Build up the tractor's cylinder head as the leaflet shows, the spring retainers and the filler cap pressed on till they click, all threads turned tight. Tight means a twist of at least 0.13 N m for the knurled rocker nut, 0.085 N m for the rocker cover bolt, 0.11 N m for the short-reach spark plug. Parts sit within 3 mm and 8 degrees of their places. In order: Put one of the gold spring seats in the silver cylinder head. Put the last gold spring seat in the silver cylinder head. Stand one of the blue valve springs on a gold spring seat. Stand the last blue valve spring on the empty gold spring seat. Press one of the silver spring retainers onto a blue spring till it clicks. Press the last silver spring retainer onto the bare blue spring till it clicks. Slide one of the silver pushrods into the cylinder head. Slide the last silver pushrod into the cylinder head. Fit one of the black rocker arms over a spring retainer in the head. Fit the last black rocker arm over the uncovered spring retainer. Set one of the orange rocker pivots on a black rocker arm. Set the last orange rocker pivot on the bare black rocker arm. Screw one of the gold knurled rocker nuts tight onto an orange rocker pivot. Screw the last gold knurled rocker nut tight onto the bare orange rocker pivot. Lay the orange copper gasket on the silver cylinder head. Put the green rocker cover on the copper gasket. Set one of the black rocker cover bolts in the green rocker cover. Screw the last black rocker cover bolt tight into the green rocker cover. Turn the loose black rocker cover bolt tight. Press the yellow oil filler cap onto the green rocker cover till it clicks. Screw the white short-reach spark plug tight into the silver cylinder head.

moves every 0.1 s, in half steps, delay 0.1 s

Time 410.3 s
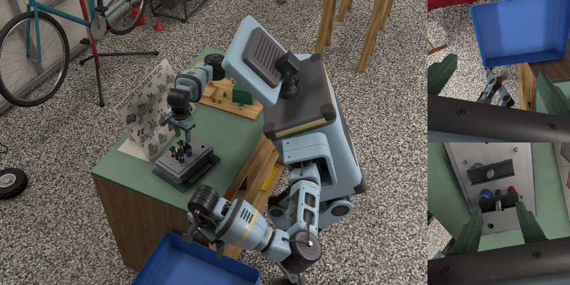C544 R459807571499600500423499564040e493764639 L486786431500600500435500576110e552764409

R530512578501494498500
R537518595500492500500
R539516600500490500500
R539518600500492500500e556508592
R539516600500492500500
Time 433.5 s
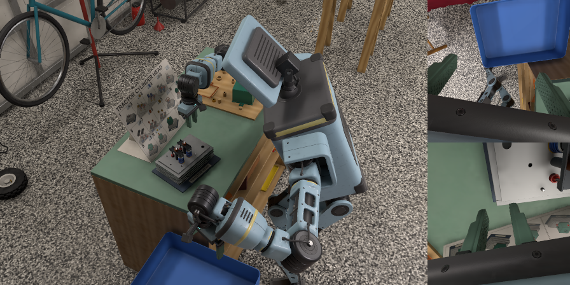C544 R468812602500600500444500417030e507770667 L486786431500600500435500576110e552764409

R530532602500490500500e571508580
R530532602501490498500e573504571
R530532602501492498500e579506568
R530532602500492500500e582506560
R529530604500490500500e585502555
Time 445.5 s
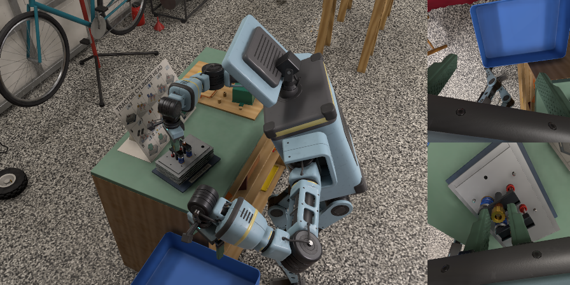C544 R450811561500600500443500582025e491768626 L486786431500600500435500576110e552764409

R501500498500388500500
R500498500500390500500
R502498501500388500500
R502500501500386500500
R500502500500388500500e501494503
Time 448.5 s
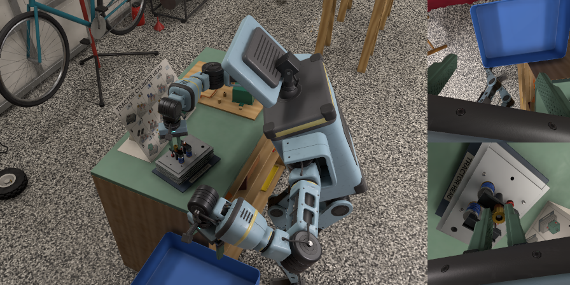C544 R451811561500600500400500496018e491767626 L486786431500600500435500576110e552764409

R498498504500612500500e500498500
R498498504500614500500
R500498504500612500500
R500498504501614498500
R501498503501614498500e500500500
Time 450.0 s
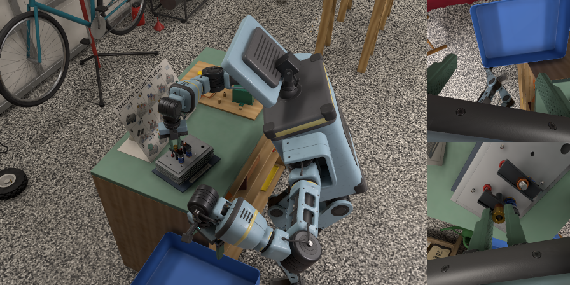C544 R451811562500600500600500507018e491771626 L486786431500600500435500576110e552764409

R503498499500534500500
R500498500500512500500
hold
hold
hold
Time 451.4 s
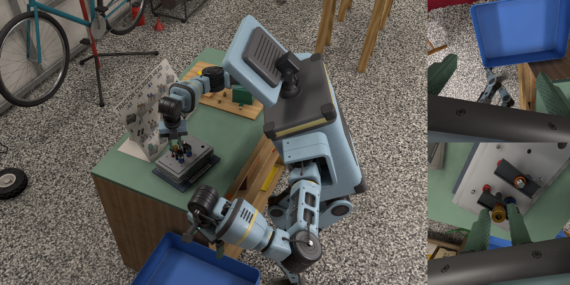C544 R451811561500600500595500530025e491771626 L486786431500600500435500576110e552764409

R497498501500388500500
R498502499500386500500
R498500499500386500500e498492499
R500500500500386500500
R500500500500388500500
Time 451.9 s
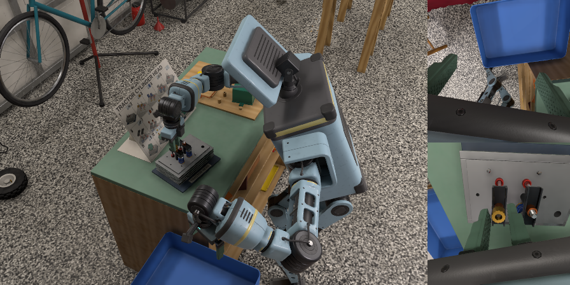C544 R450811561500600500533500595025e491769626 L486786431500600500435500576110e552764409

R501500498500388500500e500492500
R499500497500386500500
R498500499500388500500
R501500498500388500500
R501500498500388500500e500492500
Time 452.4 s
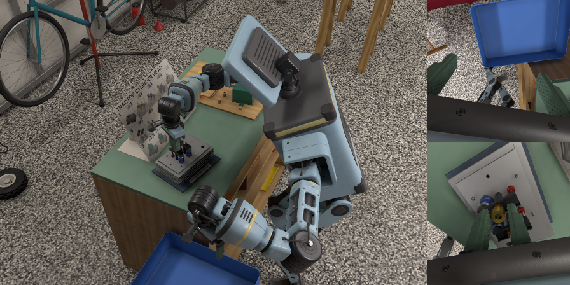C544 R450811561500600500435500576025e491768626 L486786431500600500435500576110e552764409

R501500498500388500500
R500500500500388500500
R502500501500388500500
R502500501499386502500e500492504
R502500501499386502500
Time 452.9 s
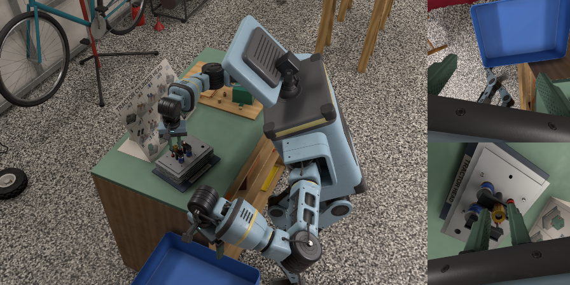C544 R451811561501600500401500483025e491767626 L486786431500600500435500576110e552764409

R500498500500388500500
R503500499500388500500
R502500501500386500500
R501500503500386500500e499492502
R500500500500388500500
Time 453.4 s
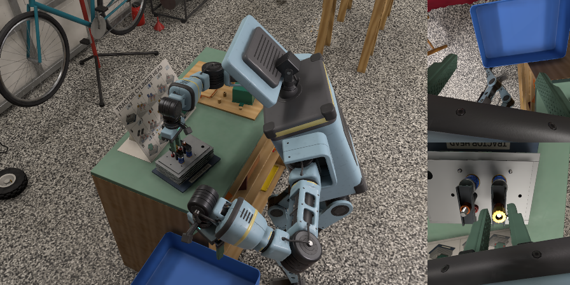C544 R451811561500600500465500406025e491767626 L486786431500600500435500576110e552764409

R500500500499388502500
R500500500499388502500
R499500502500392500500e501494503
R499500502500410500500
R500500500500440500484
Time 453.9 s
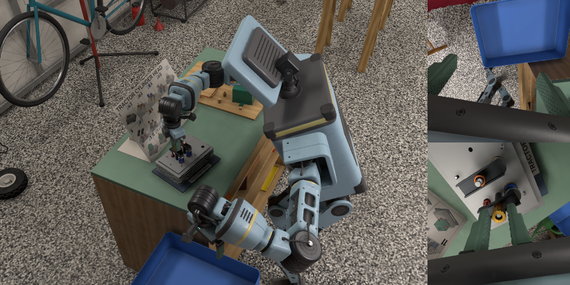C544 R451811561500600500565500424025e491765627 L486786431500600500435500576110e552764409

R500500500500486500500
R500500500500536500500
R501500498500576500500
R501500498500600500500e499498497
R499500497500610500500
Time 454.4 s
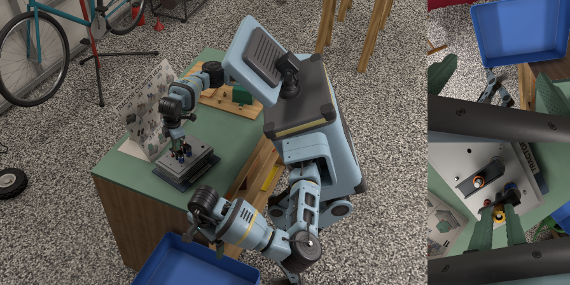C544 R451811561500600500543500410018e491766627 L486786431500600500435500576110e552764409

R498500499500614500500
R498500499500612500500
R498500499500612500500e499498497
R498500499500614500500
R498500499500612500500
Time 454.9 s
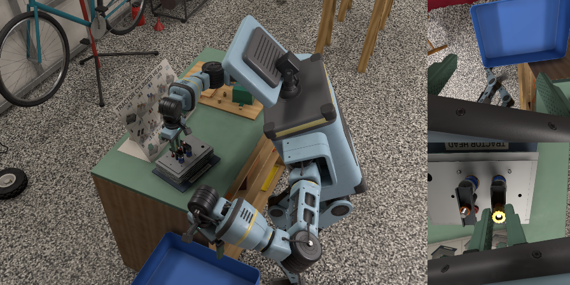C544 R451811561500600500436500423018e491766626 L486786431500600500435500576110e552764409

R497500501500614500500
R497500501500612500500e500498500
R497500501500612500500
R497500501500614500500
R499500502500612500500
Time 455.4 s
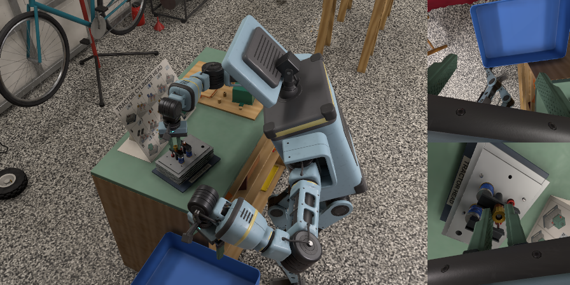C544 R451811561500600500400500506018e491767626 L486786431500600500435500576110e552764409

R498500504500612500500e500500500
R498500504500614500500
R498500504500612500500
R501500503500612500500
R501500503500612500500e499502502
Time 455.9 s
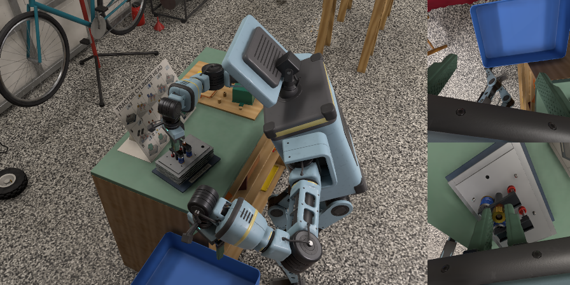C544 R450811561500600500455500589018e491768626 L486786431500600500435500576110e552764409

R501500503500612500500
R501500503500614500500
R501500503500614500500e501504503
R503500504500614500500
R504500502500612500500
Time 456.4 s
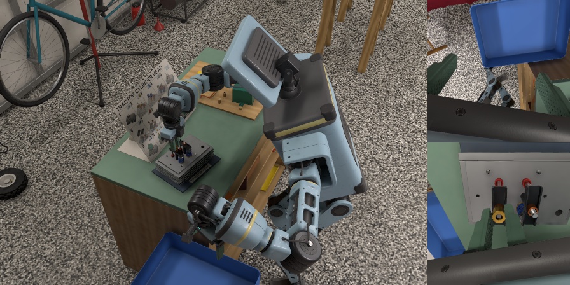C544 R450811561500600500554500584018e491769626 L486786431500600500435500576110e552764409

R502500501500612500500
R502500501500612500500e502504501
R502500501500608500500
R502500501500590500500
R502500501500566500500
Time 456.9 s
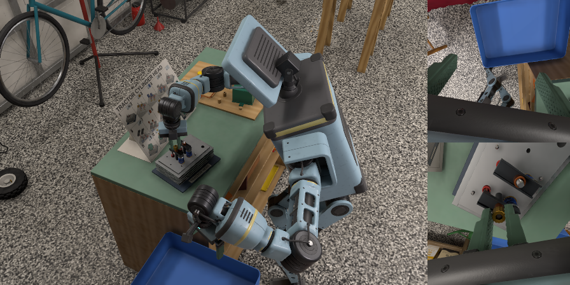C544 R451811562500600500600500499018e491771626 L486786431500600500435500576110e552764409

R502500501500536500500
hold
hold
R500500500500476500510
R500500500500448500507e500490504
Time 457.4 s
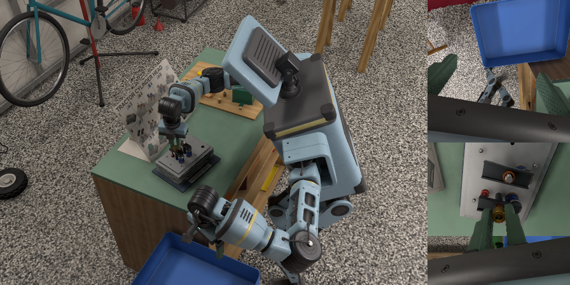C544 R451811562500600500597500478020e491772625 L486786431500600500435500576110e552764409

R500500500500420500500
R498498499500400500500
R498500499500390500500
R498500499498386499500e501492503
R500500500500386500500
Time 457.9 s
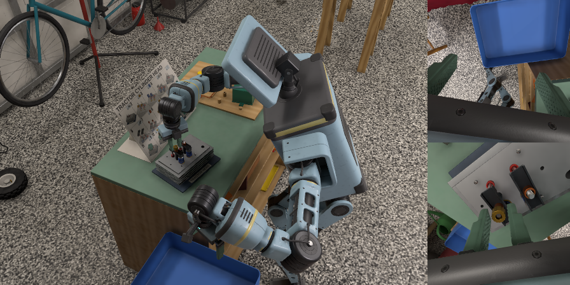C544 R450811561500600500582500557025e491770626 L486786431500600500435500576110e552764409

R500500500500388500500
R498502499500388500500
R498500499500388500500e499490502
R499498497500388500500
R500498500500388500500
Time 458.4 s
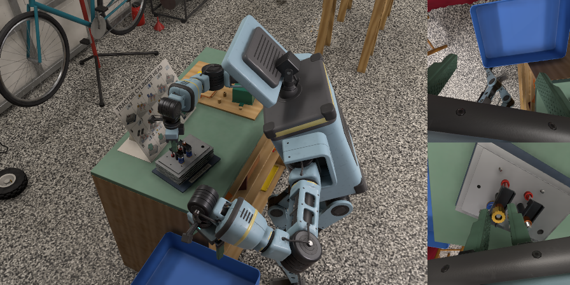C544 R450811561500600500491500600025e491769626 L486786431500600500435500576110e552764409

R501500498500388500500
R500502500500388500500e500494500
R501500498500388500500
R500498500500388500500
R503500499500386500500
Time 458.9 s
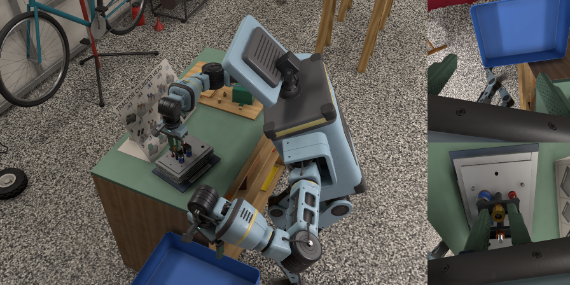C544 R450811561500600500406500534025e491767626 L486786431500600500435500576110e552764409

R501500498500386500500e500492500
R500500500500388500500
R500500500500388500500
R502500501500388500500
R502500501500388500500e499494502
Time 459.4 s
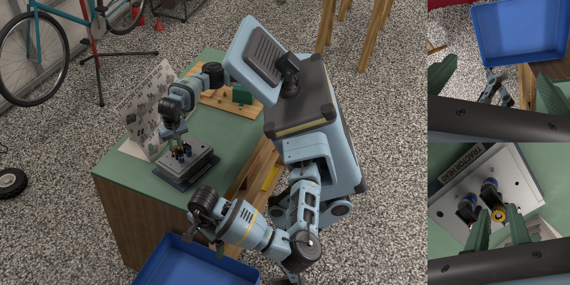C544 R451811561500600500423500436025e491767626 L486786431500600500435500576110e552764409

R502500501500386500500
R502500501500386500500
R500500500499388502500
R499500502500388500500e501494503
R501500503500388500500
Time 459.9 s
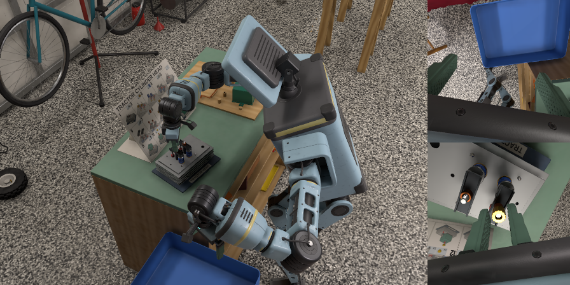C544 R451811561500600500506500400025e491766626 L486786431500600500435500576110e552764409

R500500500500392500500
R500500500500410500500
R500500500500438500484
R500500500500488500500e501494503
R500500500500536500500
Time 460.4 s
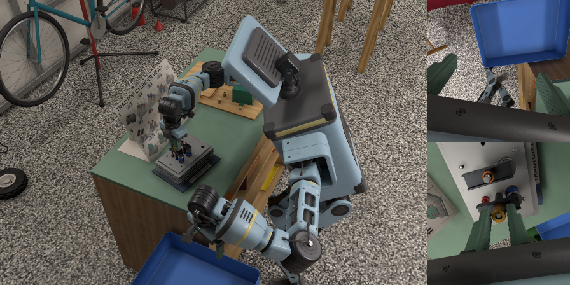C544 R451811561500600500573500432018e491766627 L486786431500600500435500576110e552764409

R501500498500576500500
R501500498500600500500
R501500498500610500500e500500500
R499500497500612500500
R498500499500612500500
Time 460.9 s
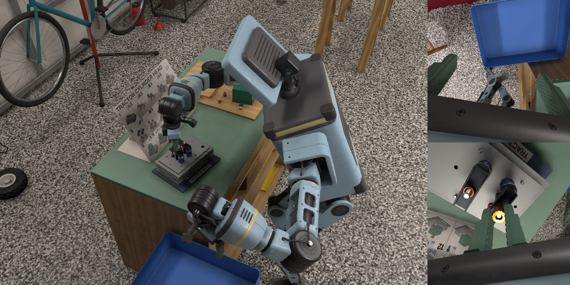C544 R451811561500600500492500400017e491766626 L486786431500600500435500576110e552764409

R498500499500612500500
R498500499500612500500e500498500
R498500499500612500500
R497500501500614500500
R497500501500612500500
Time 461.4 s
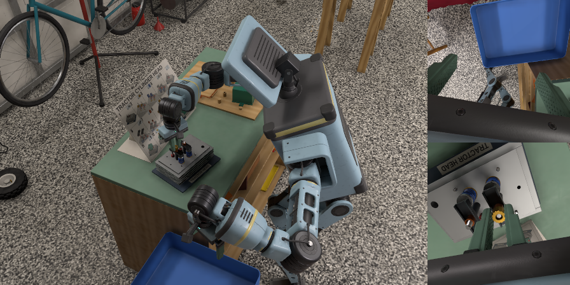C544 R451811561500600500415500447017e491766626 L486786431500600500435500576110e552764409

R497500501500612500500e502500501
R497500501500612500500
R499500502500614500500
R498500504500614500500
R498500504500612500500e499500502
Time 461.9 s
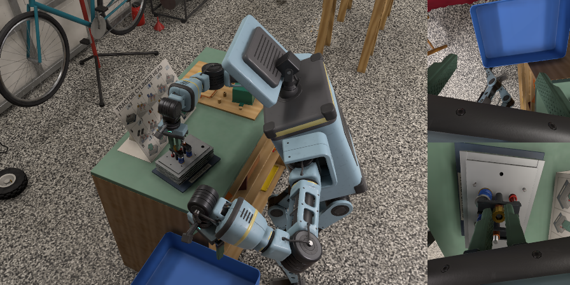C544 R450811561500600500411500546017e491767626 L486786431500600500435500576110e552764409

R498500504500612500500
R501500503500614500500
R501500503500614500500
R501500503500612500500e500502500
R501500503500612500500
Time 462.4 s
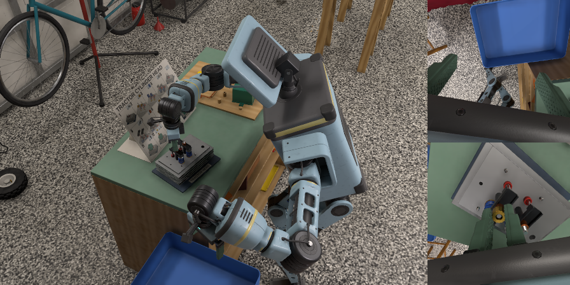C544 R450811561500600500495500600017e491769626 L486786431500600500435500576110e552764409

R501500503500614500500
R501500503500614500500e501504503
R504500502498612499500
R502500501500612500500
R502500501500612500500e500504500
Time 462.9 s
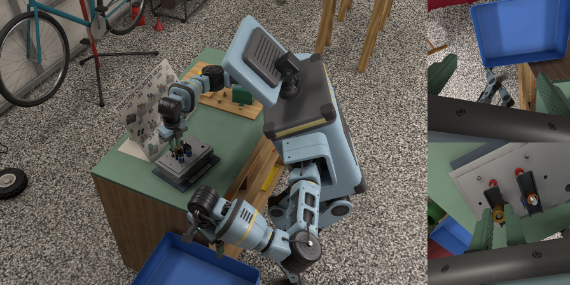C544 R450811562500600500589500546017e491771626 L486786431500600500435500576110e552764409

R502500501500610500500
R502500501500590500500
R502500501500564500500
R502500501500534500500
R500500500500512500500
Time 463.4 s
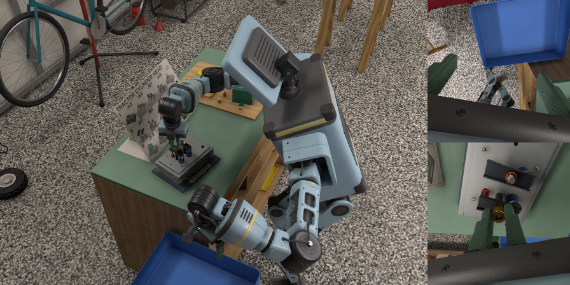C544 R451811562500600500597500478017e491772626 L486786431500600500435500576110e552764409

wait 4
R502502501
hold
hold
R500502500500478500510
R500502500500450500508
R500502500500422500500e499488502
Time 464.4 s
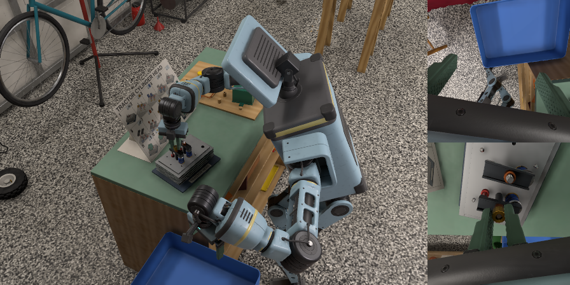C544 R451812562500600500599500488026e491772626 L486786431500600500435500576110e552764409

R500500500500402500500
R497498501500392500500
R498500499500390500500
R498500499500388500500
R500500500500388500500e499490502
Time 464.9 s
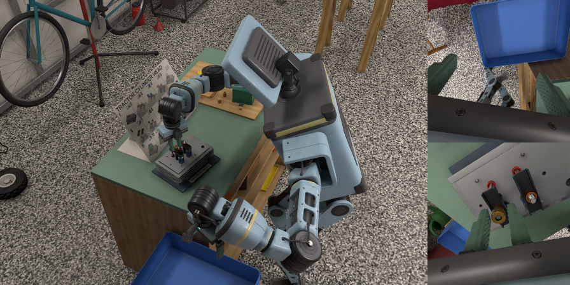C544 R450812562500600500577500564025e491770626 L486786431500600500435500576110e552764409

R500500500500390500500
R498500499500390500500
R499500497500390500500
R501500498500388500500e500494500
R500500500500388500500
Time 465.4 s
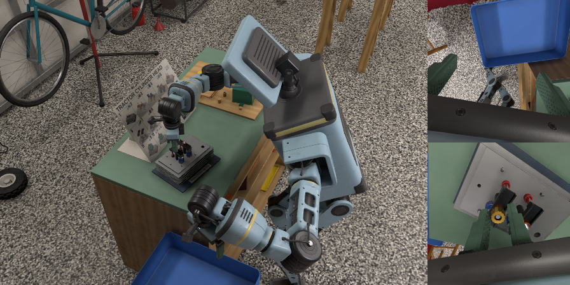C544 R450812561500600500485500599025e491769626 L486786431500600500435500576110e552764409

R500500500500390500500
R501500498500390500500e499492497
R501500498500388500500
R501500498500388500500
R502502501500390500500
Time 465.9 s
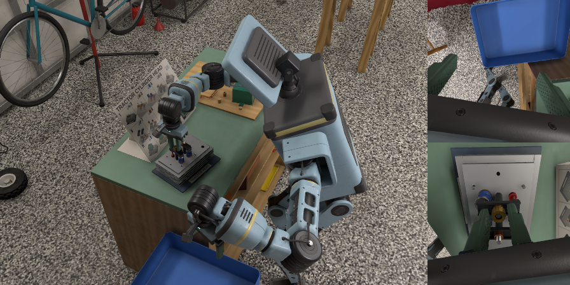C544 R450812561500600500408500538025e491767626 L486786431500600500435500576110e552764409

R500500500500390500500e501492503
R500500500500390500500
R500498500500390500500
R502500501500388500500
R502500501499390502500e500494504
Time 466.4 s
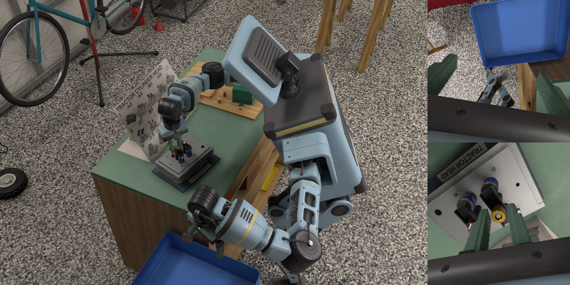C544 R451812561501600500419500441025e491767626 L486786431500600500435500576110e552764409

R502500501499390502500
R502498501500390500500
R500500500500392500500
R500500500500412500500
R500500500500440500484
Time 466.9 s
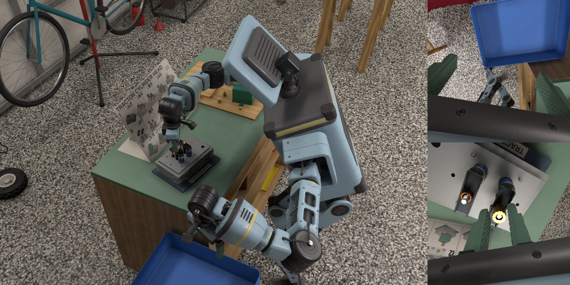C544 R451812561500600500507500400025e491766627 L486786431500600500435500576110e552764409

R500500500500486500500e501494503
R500500500500532500500
R500500500500572500500
R500500500500596500500
R498500499500604500500e500500500
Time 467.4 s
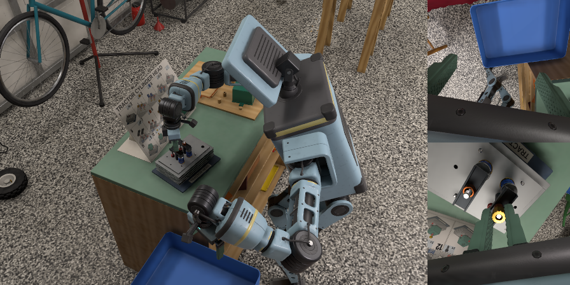C544 R451812561500600500506500400018e491766627 L486786431500600500435500576110e552764409

R498500499500606500500
R498500499500606500500
R498500499500606500500
R497500501500606500500e500498500
R497500501500606500500
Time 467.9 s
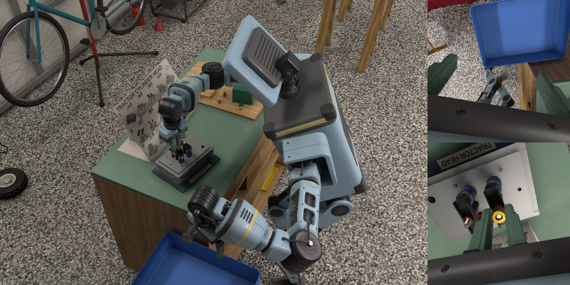C544 R451812561500600500415500447018e491767626 L486786431500600500435500576110e552764409

R497500501500606500500
R497500501500606500500
R499500502500608500500e500500500
R499500502500608500500
R498500504500606500500
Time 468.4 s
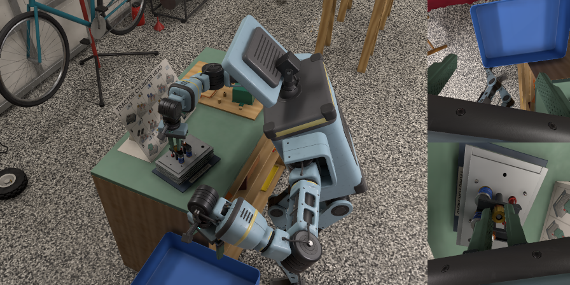C544 R450812561500600500409500541018e491768626 L486786431500600500435500576110e552764409

R498500504500606500500
R499500502500606500500e498498499
R497500501500608500500
R499500502500608500500
R498500504500604500500
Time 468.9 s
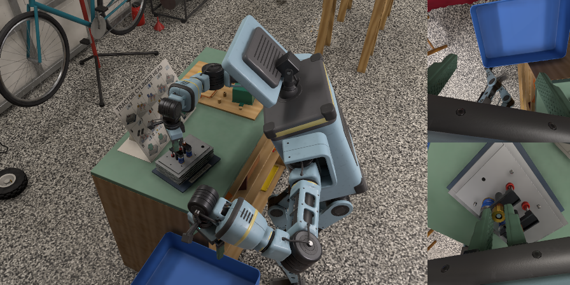C544 R450812561500600500483500599018e491769626 L486786431500600500435500576110e552764409

R501500503500586500500
R501500503500562500500e500498500
R499500502500534500500
hold
hold
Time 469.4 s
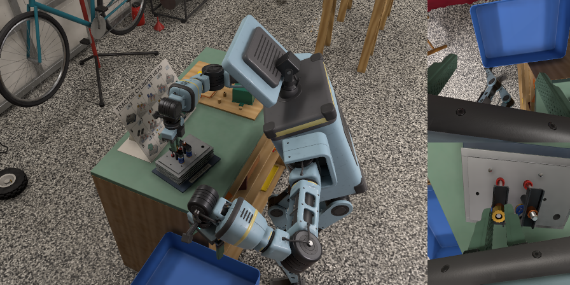C544 R450812561500600500539500592017e491769626 L486786431500600500435500576110e552764409

hold
R499500502500512500500
R499500502500526500500
R501502503500532500500
R501502503500530500500
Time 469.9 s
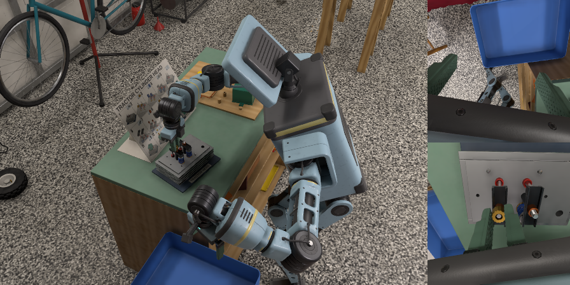C544 R450812561500600499547501588017e491769626 L486786431500600500435500576110e552764409

R501500503501518498500
R501500503501508498500
hold
hold
R501500503502500501510
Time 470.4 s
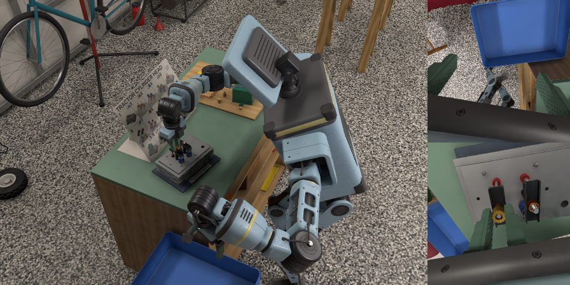C544 R450812561500600499559500581018e491770626 L486786431500600500435500576110e552764409

hold
R500500500500500500500
hold
R501498498
R500482500
